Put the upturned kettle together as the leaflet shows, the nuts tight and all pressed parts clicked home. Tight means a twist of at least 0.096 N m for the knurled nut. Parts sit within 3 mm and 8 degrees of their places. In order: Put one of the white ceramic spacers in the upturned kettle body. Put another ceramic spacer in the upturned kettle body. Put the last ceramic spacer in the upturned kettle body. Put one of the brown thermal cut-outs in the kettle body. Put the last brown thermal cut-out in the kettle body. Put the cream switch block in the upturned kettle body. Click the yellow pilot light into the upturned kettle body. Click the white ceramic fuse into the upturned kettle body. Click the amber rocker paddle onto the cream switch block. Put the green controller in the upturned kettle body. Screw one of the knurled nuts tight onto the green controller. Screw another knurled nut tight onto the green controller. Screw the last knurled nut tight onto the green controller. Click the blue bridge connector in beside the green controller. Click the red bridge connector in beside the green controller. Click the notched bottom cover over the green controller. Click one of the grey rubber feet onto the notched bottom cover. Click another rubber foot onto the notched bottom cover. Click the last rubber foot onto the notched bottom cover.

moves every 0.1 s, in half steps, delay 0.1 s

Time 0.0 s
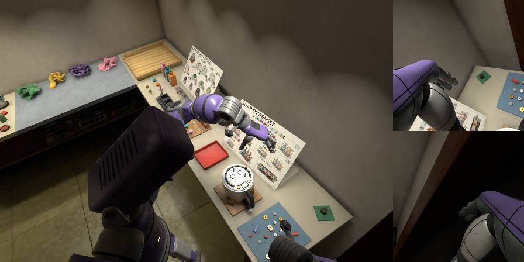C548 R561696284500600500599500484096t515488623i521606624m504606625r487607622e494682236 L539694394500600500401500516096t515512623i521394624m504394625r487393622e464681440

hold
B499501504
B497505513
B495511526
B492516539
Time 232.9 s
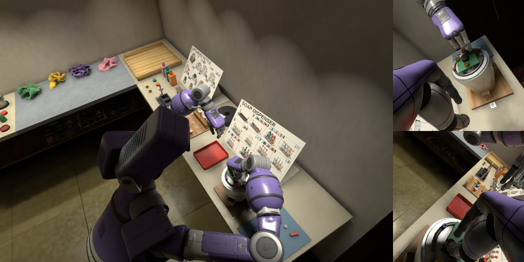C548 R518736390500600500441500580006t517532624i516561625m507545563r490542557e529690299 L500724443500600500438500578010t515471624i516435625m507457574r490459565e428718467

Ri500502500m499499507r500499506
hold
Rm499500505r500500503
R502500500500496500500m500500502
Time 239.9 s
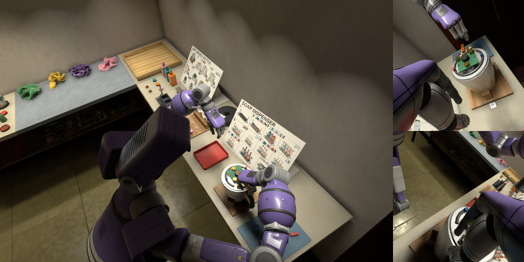C548 R529739371499600500424499565011t515528624i515566625m507544572r490540565e527692290 L500724443500600500438500578010t515471624i516435625m507457574r490459565e428718467

R545558420498494498500m500500502
R543560422500494500500
R535572436500494500500e486520474
R526588454498494500500e494522492
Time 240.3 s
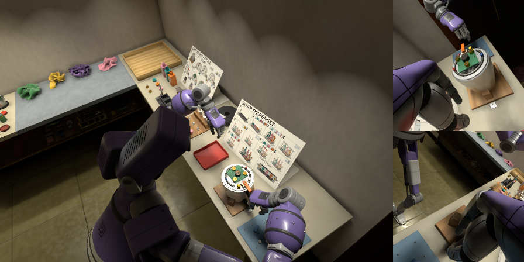C548 R538751354499600501422499562011t515528624i515566625m507544574r490540566e523697280 L500724443500600500438500578010t515471624i516435625m507457574r490459565e428718467

R516600474498494498500e500530506
R506602490500494500500e502538516
R500586498500494500500
R500566500500494498500
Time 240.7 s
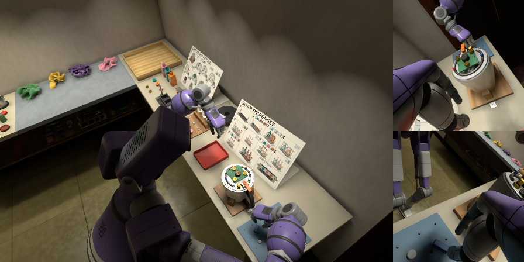C548 R541772349499600500419499558011t515528624i515566625m507544574r490540566e522703281 L500724443500600500438500578010t515471624i516435625m507457574r490459565e429718467

R500536502
hold
R500500500
hold
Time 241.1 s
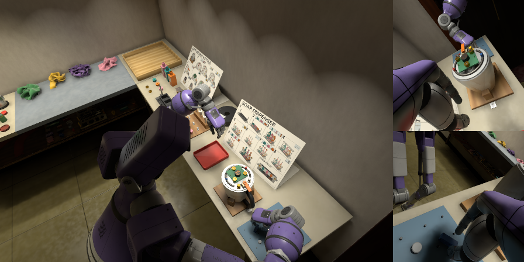C548 R540778349500600500418500557011t515528624i515566625m507544574r490540566e522707283 L500724443500600500438500578010t515471624i516435625m507457574r490459565e428718467

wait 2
R494510504t500502500i500498500
R488520508t501506499i501493499m500499498r500500499
R490526508t500501500i500498500m500499500r499500500
R494524506t500498500i500501500
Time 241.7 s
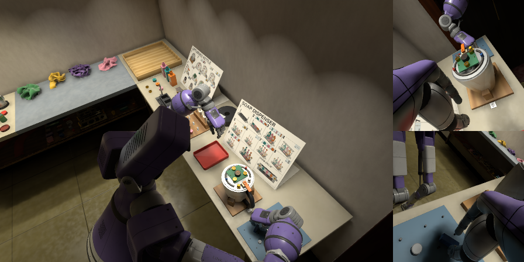C548 R539780350500600500418500557008t515530624i516563625m507544574r490540566e522708283 L500724443500600500438500578010t515471624i516435625m507457574r490459565e428718467

R498522502r500500501
R498518500
R500510500
hold
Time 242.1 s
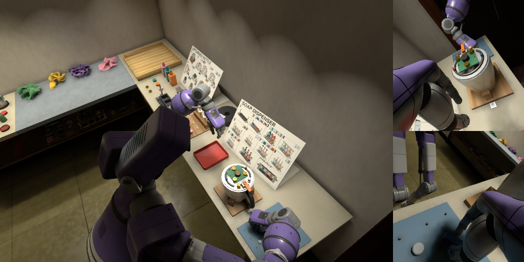C548 R539785351500600500418500557010t515529624i516564625m507543574r490540566e522710284 L500724443500600500438500578010t515471624i516435625m507457574r490459565e428718467

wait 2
Rt500504500i500496500
hold
Ri500496500
Rt499503500i500495500
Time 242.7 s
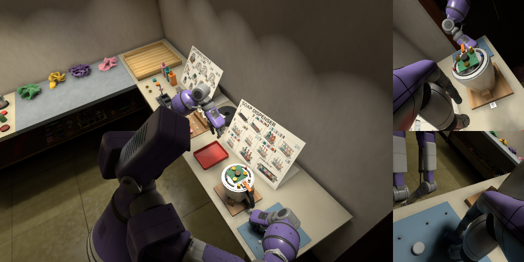C548 R539785351500600500418500557006t515531624i516561625m507543574r490540566e522711285 L500724443500600500438500578010t515471624i516435625m507457574r490459565e428718467

hold
Rt500503500i501495500
Rt500501500i500498499
Rt501505499i501494498m500500499r500500498
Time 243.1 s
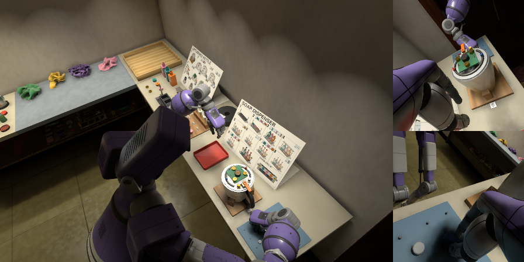C548 R539785351500600500418500557002t515533624i516558626m507543574r490540566e522710284 L500724443500600500438500578010t515471624i516435625m507457574r490459565e428718467

Rt501509497i501491496m500500497r500500497
hold
R500486500t501510497i501491497m500500497r500500497
R500462500m500500497r500500497
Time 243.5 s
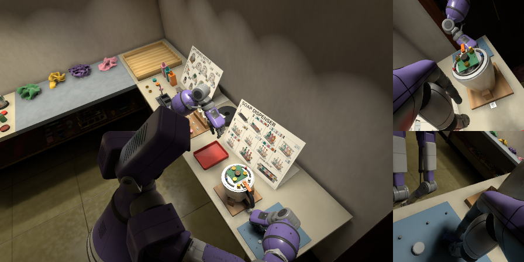C548 R539785351500600500418500557001t515534624i516556625m507543572r490540564e522710284 L500724443500600500438500578010t515471624i516435625m507457574r490459565e428718467

R500432500m500500497e502466486
R500408502m500500497r500500497e502456484
R498394502e502456484
R496394504m500500497r500501497e500460486
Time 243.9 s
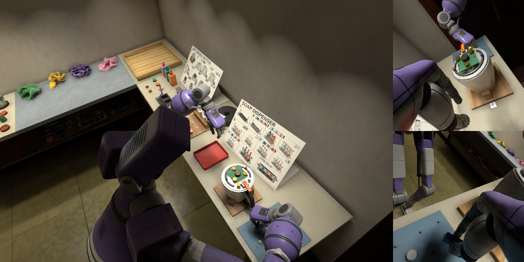C548 R539772351500600500418500557001t515534624i516557625m507543568r490540560e522704282 L500724443500600500438500578010t515471624i516435625m507457574r490459565e428718467

R492394514500504502500e502464494
R484398530498512502500m500500497r500501498e502462498
R474408546498518502500
R463414560500520500500
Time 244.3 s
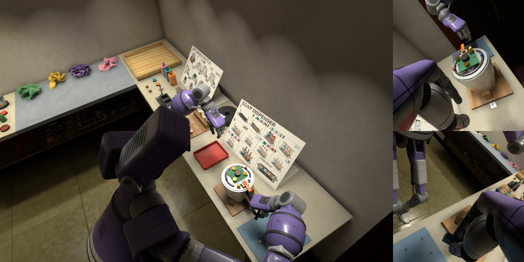C548 R537750354500600500420500560001t515534624i516557625m507544565r490541557e522696280 L500724443500600500438500578010t515471624i516435625m507457574r490459565e428718467

R457432568500520500500m500501498r500501499
R451446580500522500500
R447468588502522502500e516480542
R443486593502522502500
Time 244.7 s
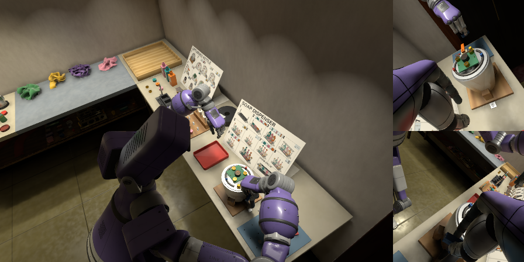C548 R528735367500600499430501571001t515534624i516557625m507544563r490542556e525691284 L500724443500600500438500578010t515471624i516435625m507457574r490459565e429718467

R445500592500522500500
R443506591500524500500
R451510580502524500500e512490552
R468520554502522500500e506492530
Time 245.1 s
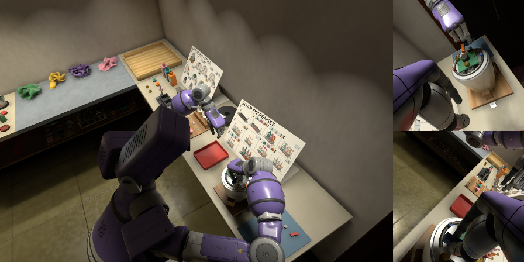C548 R516734387500600499442501582001t515534624i516557625m507545563r490543556e528689296 L500724443500600500438500578010t515471624i516435625m507457574r490459565e428718467

R484522528502516500500
R494514510502508500500
hold
hold
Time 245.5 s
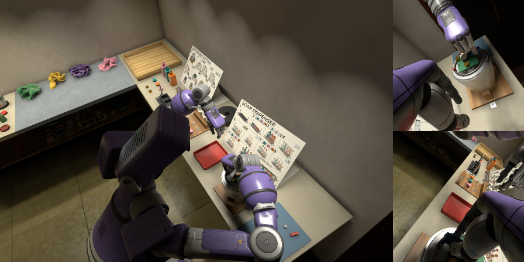C548 R511737395500600499452500588001t515534624i516557625m507545563r490543556e529688301 L500724443500600500438500578010t515471624i516435625m507457574r490459565e428718467

hold
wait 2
R502502498
hold
hold
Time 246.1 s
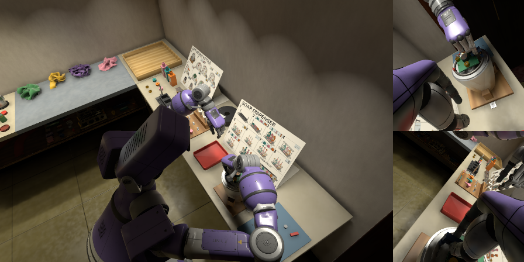C548 R511737394500600500452500588001t515534624i516557625m507545563r490543556e529688301 L500724443500600500438500578010t515471624i516435625m507457574r490459565e428718467

hold
R500502502502502500500
R500504502
R498504502502502500500
R498504502
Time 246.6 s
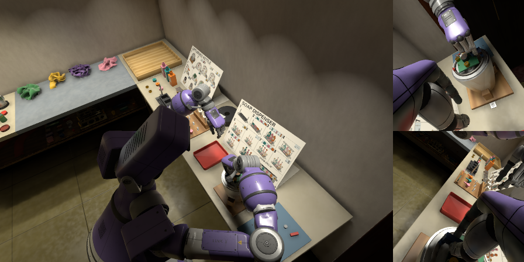C548 R512738395500600501453499588001t515534624i516557625m507545563r490543556e529688301 L500724443500600500438500578010t515471624i516435625m507457574r490459565e428718467

R500506500500502500500
R500508500
R500506500t502510497r500501500
R500506500
